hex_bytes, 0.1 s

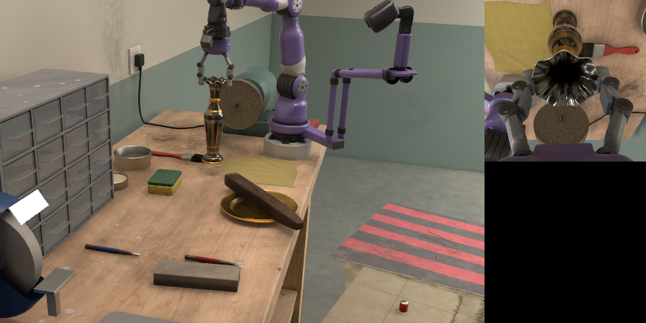R -58 307 1433, -1 100 -1, -99 -1 17, 59. Camera 555, 1 34 94, 100 -4 0

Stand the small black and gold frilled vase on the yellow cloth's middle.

7B06E680A80380A7C266C
